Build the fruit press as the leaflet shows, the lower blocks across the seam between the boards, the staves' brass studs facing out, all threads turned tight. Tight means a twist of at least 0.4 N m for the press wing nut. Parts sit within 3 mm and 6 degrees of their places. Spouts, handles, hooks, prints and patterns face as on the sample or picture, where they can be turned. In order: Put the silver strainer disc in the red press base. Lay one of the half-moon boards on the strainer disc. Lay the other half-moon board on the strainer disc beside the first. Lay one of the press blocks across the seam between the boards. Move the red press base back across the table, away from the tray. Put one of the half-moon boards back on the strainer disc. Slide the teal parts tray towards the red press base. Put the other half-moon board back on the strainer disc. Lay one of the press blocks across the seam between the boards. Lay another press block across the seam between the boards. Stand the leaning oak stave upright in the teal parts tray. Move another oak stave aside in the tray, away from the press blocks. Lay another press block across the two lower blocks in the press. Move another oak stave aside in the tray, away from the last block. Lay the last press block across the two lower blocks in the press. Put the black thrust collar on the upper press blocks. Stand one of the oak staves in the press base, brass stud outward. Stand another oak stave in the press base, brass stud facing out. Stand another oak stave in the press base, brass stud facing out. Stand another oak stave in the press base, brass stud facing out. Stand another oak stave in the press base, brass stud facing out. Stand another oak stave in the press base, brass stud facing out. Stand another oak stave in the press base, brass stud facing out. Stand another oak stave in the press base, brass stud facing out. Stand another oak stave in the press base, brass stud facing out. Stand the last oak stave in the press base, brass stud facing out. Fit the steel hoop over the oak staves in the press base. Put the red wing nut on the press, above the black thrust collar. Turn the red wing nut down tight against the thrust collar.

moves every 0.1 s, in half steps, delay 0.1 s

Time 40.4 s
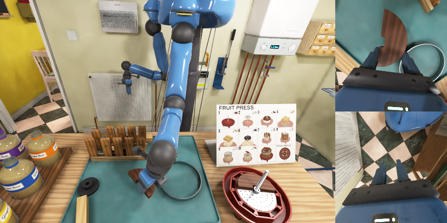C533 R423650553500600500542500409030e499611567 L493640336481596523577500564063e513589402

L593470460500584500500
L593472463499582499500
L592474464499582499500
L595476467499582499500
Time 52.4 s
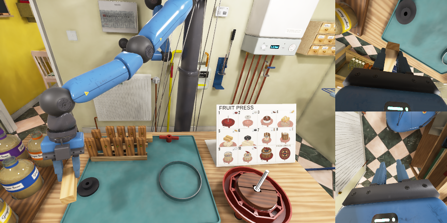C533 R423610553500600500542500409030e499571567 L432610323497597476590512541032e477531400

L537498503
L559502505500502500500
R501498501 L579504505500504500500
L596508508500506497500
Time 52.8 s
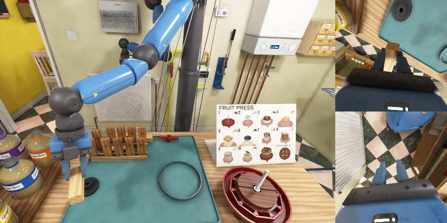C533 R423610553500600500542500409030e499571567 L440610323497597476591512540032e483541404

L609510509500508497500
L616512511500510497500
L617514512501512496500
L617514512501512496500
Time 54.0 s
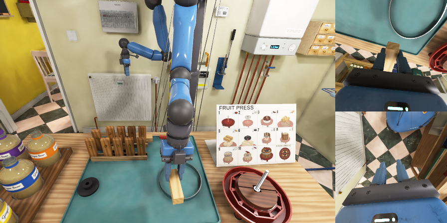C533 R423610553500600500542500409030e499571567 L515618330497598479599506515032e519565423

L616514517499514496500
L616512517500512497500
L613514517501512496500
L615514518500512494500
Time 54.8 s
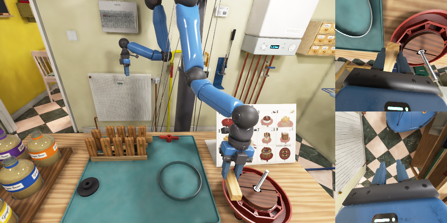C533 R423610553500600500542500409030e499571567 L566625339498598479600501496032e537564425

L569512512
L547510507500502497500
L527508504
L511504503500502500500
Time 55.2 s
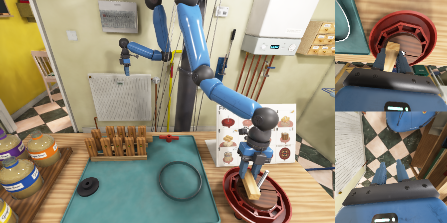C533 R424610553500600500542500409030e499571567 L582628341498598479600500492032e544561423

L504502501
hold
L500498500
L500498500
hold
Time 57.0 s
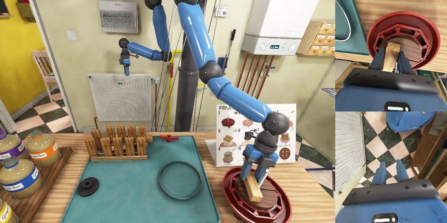C533 R423610553500600500542500409030e499571567 L584632341486597480599513490040e551556418

hold
L500484500
L499468501500500500505
L497466503
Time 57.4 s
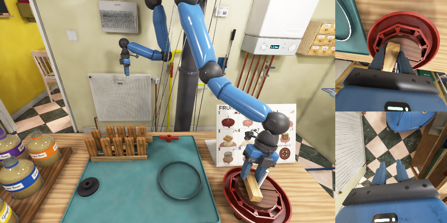C533 R423610553500600500542500409030e499571567 L584630341486597480599513490040e550556419

L490472507500502500500
L475470514500510500500
L456466524500520500500
L436462536500532497500
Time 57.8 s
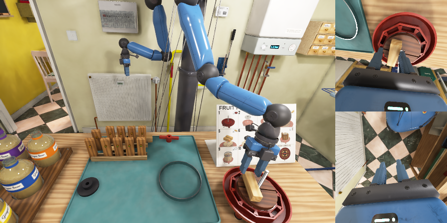C533 R423610553500600500542500409030e499571567 L582623343485597480598512487045e548559422

L418460546499542496500
L404468551499552496500
L396478554499560496500
L391486553497564494500
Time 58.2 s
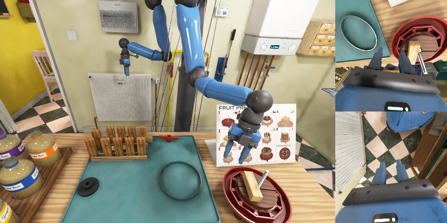C533 R423610553500600500542500409030e499571567 L565615352483597484590509458045e538567432

L390490551496568496500
L390492551497568497500
L390496551497564497500
L391502550496560499500
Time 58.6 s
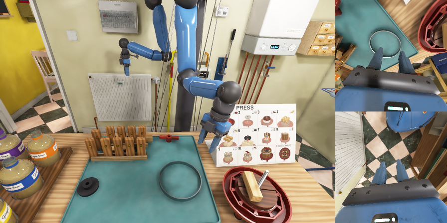C533 R423610553500600500542500409030e499571567 L541612363481598491560504420045e528572443

L397506547496554499500
L412510540497542500500
L431512533499530501500
L453512521499518501500
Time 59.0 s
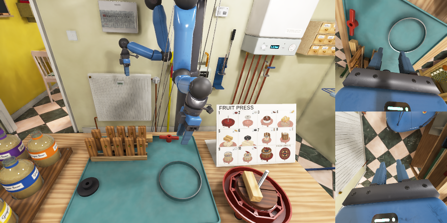C533 R423610553500600500542500409030e499571567 L519613373481598496524501403045e522574453

L473512510499510501500
L487508504
hold
hold
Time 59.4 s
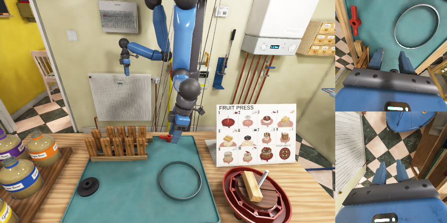C533 R423610553500600500542500409030e499571567 L512616376480598497515500401045e521574456

hold
B497501500
B489504500
B477508500
B465512500
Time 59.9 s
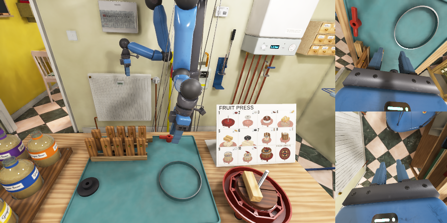C533 R425610553501600500542500409030e501571567 L514616376480598497515500401045e523574457

B457516500
B452518500
B450518500
B452517500
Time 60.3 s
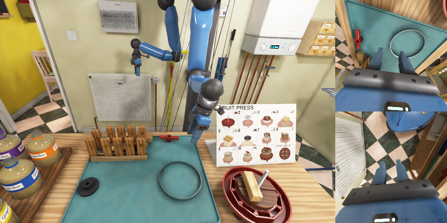C533 R448610555500600500542500409030e520571569 L536616378479598497515500401045e541574458

R494502500 B459515500
B467512500
B477508500
B488504500
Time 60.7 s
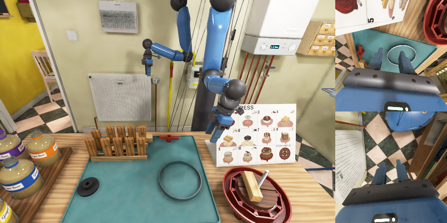C533 R466610557500600500542500409030e540571571 L555616380479598497515500401045e562574460

hold
hold
hold
hold
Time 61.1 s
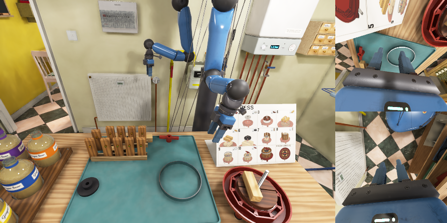C533 R467610557500600500542500409030e543571571 L555616380479598497515500401045e565574460

hold
hold
hold
hold
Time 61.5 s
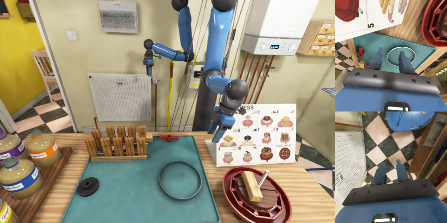C533 R467610557500600500542500409030e543571571 L556616380479598497515500401045e565574460

L497500500
hold
L490500504
L477498509
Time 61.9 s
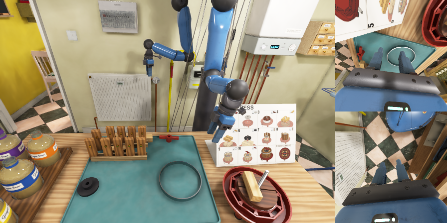C533 R467610557500600500542500409030e543571571 L555616380480598497515500401045e565574460

L459496513
L438496517
L418500526
L403502533
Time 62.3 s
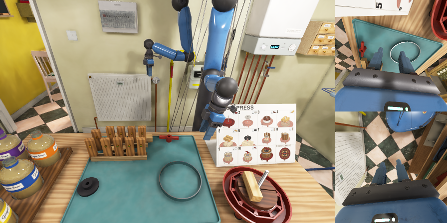C533 R467610557500600500542500409030e543571571 L544615383480598497515500401045e564574463

L397506539
L397512544
L400520547
L400526547
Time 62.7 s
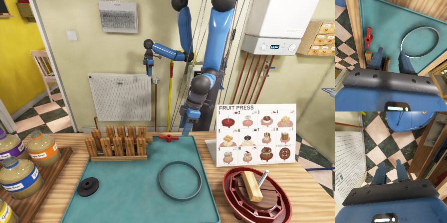C533 R467610557500600500542500409030e543571571 L522617392480598497515500401045e563575466

L401534548
L404538548
L408540550
L413540551
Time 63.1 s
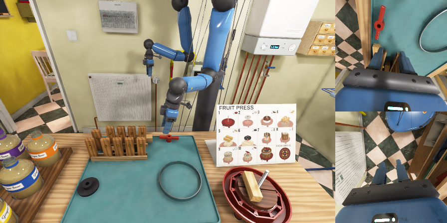C533 R467610557500600500542500409030e543571571 L500625402480598497515500401045e563575466

L425536547
L439530538
L458524526
L476518516
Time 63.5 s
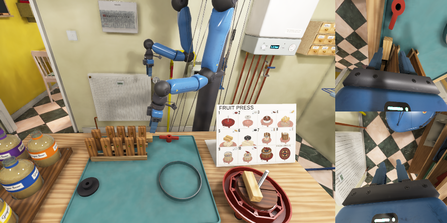C533 R467610557500600500542500409030e543571571 L485633412480598497515500401045e559574464

L490512507
L494506503
hold
hold
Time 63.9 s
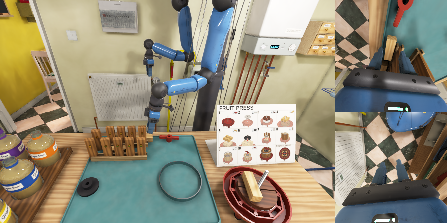C533 R467610557500600500542500409030e543571571 L482635413479598497515500401045e558574464

hold
L500514503
L500528506
L501534504
L501538501
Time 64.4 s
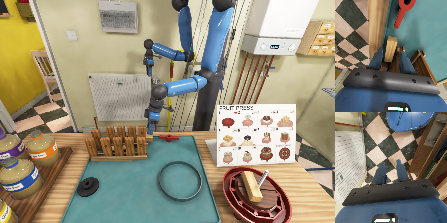C533 R467610557500600500542500409030e543571571 L482638414479598497515500401045e558574464

L500538500
L500534500
L500524500
L500516500
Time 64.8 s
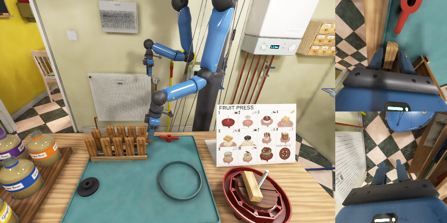C533 R467610557500600500542500409030e543571571 L482646414479598497515500401045e557574463

hold
hold
L500500500500502500460
L501500499500502500460
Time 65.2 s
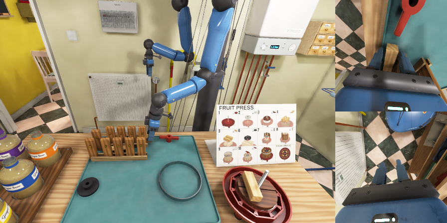C533 R467610557500600500542500409030e543571571 L482648414479598497515500401045e557574463

L501500499500500500460
hold
hold
L500498500499500499468
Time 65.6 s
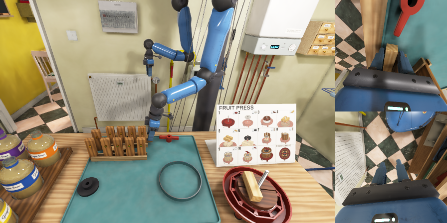C533 R467610557500600500542500409030e543571571 L483648414479598497515500401032e557574463

hold
hold
hold
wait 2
L500482503
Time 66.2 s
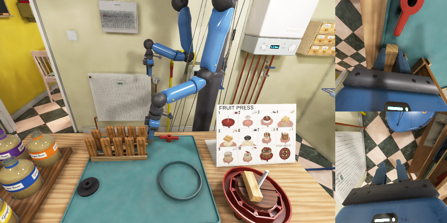C533 R467610557500600500542500409030e543571571 L483648414480598497515499401031e557574463

L501464504
L506442511
L514424520501498501500
L533410527501492501500
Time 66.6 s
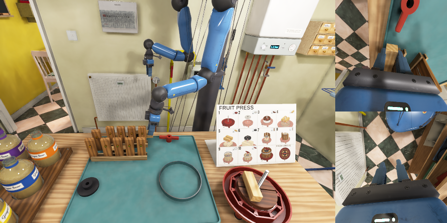C533 R467610557500600500542500409030e543571571 L483639415480598496515499401031e559574464

L550402530501486499500
L567408515501480499500
L582420494500478500500
L595438470500474500500
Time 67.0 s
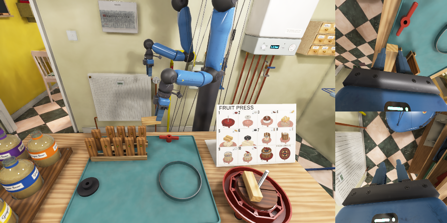C533 R467610557500600500542500409030e543571571 L495619420480598495526500404031e568575471

L600452450501470499500
L600462439500468497500
L599470432499468499500
L599476426499466499500
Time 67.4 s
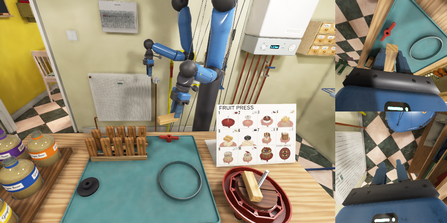C533 R467610557500600500542500409030e543571571 L517608409482598491547501412031e571574478

L602478423499464499500
L602482420500464497500
L600484419500464497500
L599486420499464499500
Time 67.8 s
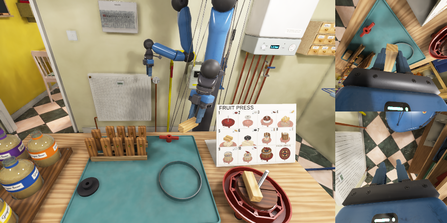C533 R467610557500600500542500409030e543571571 L539604393485598487568501427031e566574475

L596486420499464499500
L596486420500466500500
L599486420500466500500
L600486419499464499500
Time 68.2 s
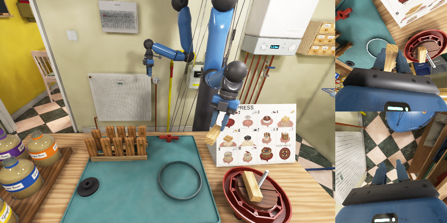C533 R467610557500600500542500409030e543571571 L560601376488598483585501447031e564574462

L602488418500464497500
L602492418500468497500
L602496418499470499500
L597504422499472499500
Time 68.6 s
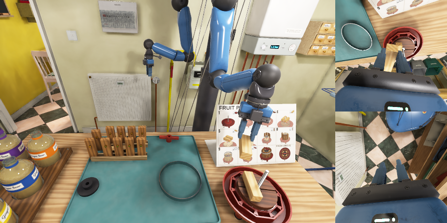C533 R467610557500600500542500409030e543571571 L582599359494598481595500470031e569571445

L590514426499474499500
L572528439499480499500
L551544455499484499500
L525566472499488499500
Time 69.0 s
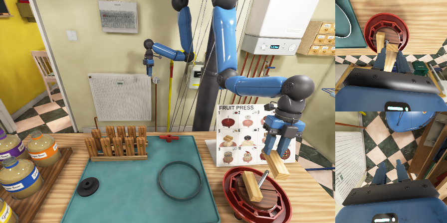C533 R467610557500600500542500409030e543571571 L599603345497598481599500486031e576566431

L506582486
L490584499497496500500
L484574504
L489552506500500500500
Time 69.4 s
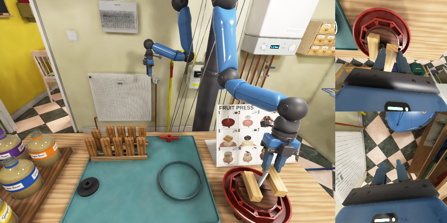C533 R467610557500600500542500409030e543571571 L599620342498598480600500491031e577565430

L494532506
L497516503
L499508501
L500502500
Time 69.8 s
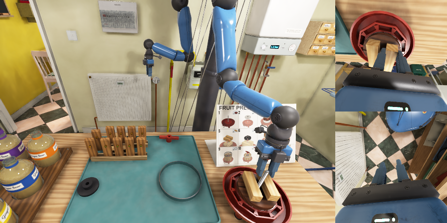C533 R467610557500600500542500409030e543571571 L598627343498598480600500491031e576566431

hold
hold
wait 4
L500504500
L497512500
